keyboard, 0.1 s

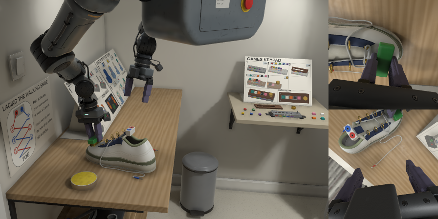R -101 408 1195, -17 97 -19, -75 0 67, 94. L -258 561 1116, 16 99 -6, -93 17 34, 27. Base. Camera 648, 1 36 93, 100 -3 0

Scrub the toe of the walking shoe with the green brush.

L> d1 w3 x27
